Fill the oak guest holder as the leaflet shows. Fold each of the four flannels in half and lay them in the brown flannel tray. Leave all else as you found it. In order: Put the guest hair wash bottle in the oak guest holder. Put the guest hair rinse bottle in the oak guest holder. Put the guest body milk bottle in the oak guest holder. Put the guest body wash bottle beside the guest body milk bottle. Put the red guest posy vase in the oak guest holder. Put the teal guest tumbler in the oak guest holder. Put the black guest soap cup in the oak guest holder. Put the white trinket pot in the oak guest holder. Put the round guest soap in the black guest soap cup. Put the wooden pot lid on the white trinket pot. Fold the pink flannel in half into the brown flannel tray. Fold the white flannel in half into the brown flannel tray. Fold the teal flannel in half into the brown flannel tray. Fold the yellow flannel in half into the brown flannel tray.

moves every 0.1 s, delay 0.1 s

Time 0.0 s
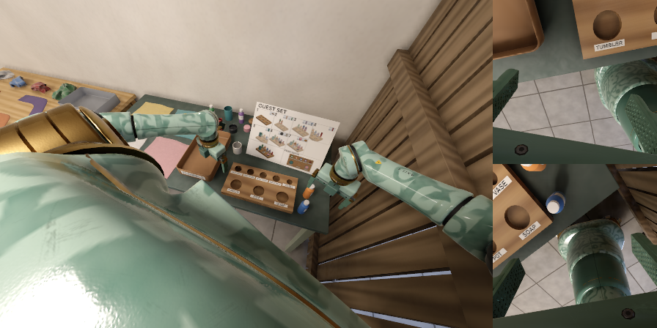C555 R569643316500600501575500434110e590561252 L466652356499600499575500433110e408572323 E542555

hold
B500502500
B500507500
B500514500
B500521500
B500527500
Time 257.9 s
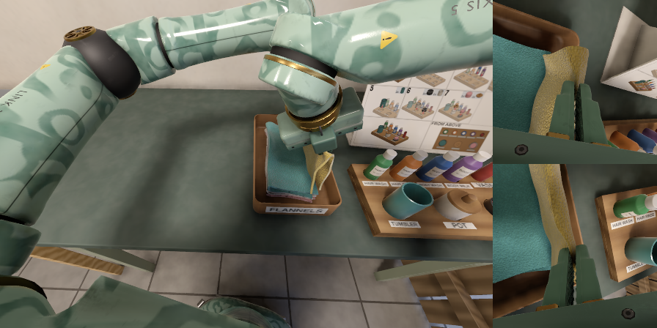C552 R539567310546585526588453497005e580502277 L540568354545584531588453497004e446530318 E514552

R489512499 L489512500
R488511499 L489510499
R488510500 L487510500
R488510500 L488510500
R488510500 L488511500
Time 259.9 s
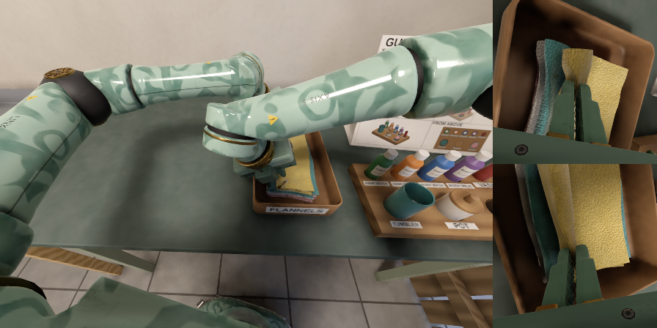C552 R520587311546585526588453497005e562516286 L522589354545584531588453497004e427543318 E514552

R500499499500500499500 L499499500500500498500e496499498
R499499499500500497500 L499499500500500495500
R498500499500500494500 L498499499500500493500
R498501499500500491500 L497500499500500491500
R497499500500500489500e474498499 L497500500500500489500
R497499500500500487500 L497500500500500487500
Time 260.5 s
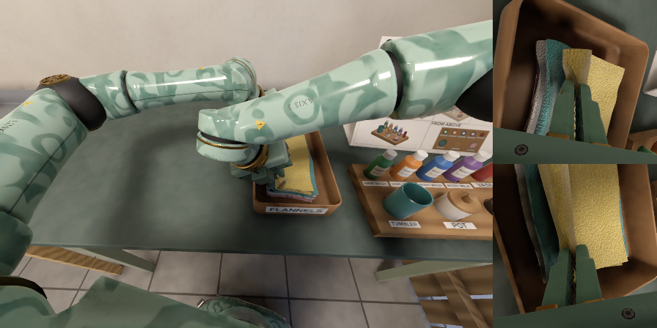C552 R520588311553581526584446497005e556516286 L521590354552579531584446497004e423546317 E514552

R497500500500500487500 L497499500499500487500
R497500499500500487500 L497500500499500487500
R497499499500500489500 L498500499500500488500
R497500499499500490500 L498500499500500489500
R499500500499500492500e487508499 L499499500500500492500
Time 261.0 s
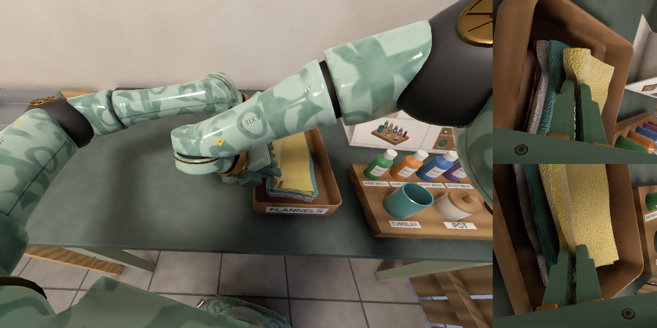C552 R518588311568569525572430497005e541515284 L520590355567568530571430498004e414553313 E514552

R499500500500500495500e496511502 L499499500500500495500
Re501507502
hold
hold
hold
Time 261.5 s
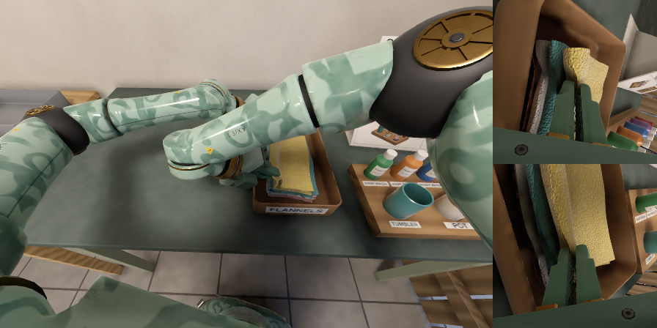C552 R518589311574562525565424497005e538518284 L519590355574561530564423498004e412556311 E514552

R500499499500499500510 L500499500500500500510
R499498499500499500514 L499499499500500501514
R499497499500500501500 L499498499500500502500
R498497500500500502500 L499498499500500502503
R498498500500500502500 L498498500500500502500
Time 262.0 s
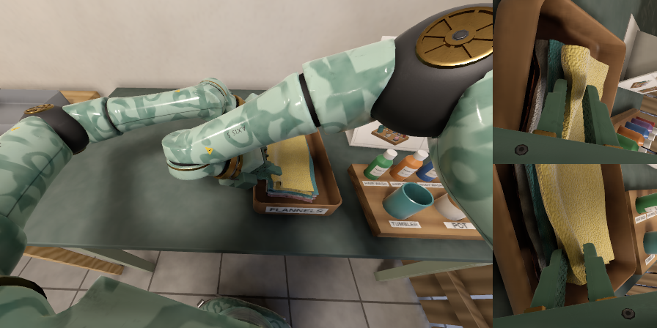C552 R517588311574562525565424498019e538518284 L519590354573561530565424498018e412555311 E514552

R498498500500500502500 L498497499500500503500
R498497499500500503500 L497497500500500503500
R497497499500500503503 L497497500500501503500
R496497500500500503500 L496497500500500503500
R495497500500500504500 L495497499500500504503
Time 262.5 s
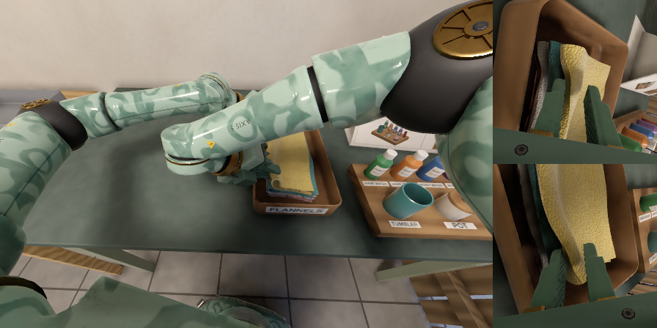C552 R516587311571566525569427498022e540517285 L518589355570565530569427497021e412553312 E514552

R495496500501500505500 L495496499500500505500
R494495500501500505500 L493495500500500506500
R491493500500500506500 L491493500500500506500
R489492500500500508505 L489491500501500507503
R489491500500500509500 L488491500501500509500
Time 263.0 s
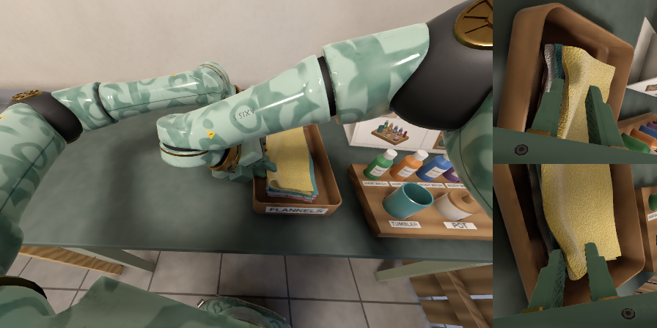C552 R513585311564572526575434498022e542516285 L514586355564571530575434497024e412549313 E514552

R489490500500500509506 L489490500500500510506
R488487501500501510500 L489487500500500511500
R488485501500501512509e514500502 L488485501499501512509
R488483502499501514500e516502503 L487483503498501514500
R488482503498501515509 L488482503498501515509
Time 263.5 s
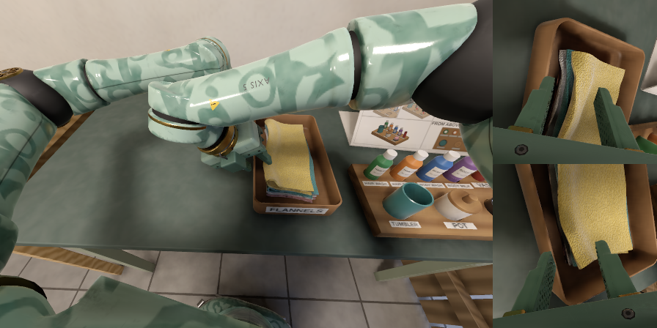C552 R506579312550583525586449497042e548515285 L508580355550581530586449497042e413540314 E514552

R487481504498501515500 L487481503498501516500
R487480504498501515510 L487479504497501516510
R488480504498501515500 L487479504497501515500
R489482504497501514506 L489481503497501514506
R490484504498501512500 L490484503497501513500
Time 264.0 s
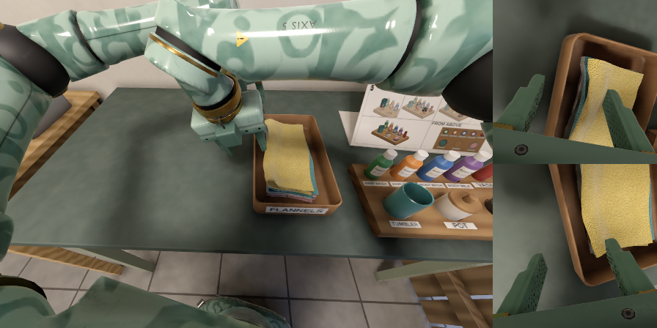C552 R500568314526594521597474497061e556515286 L501570357526593524596474497061e421526316 E514552

R492486502498501510503 L492486503498500511503
R494490501499500508500 L494489502499500508500
R496494501499500505500 L496493501499500505500
R498497500 L498497500
hold
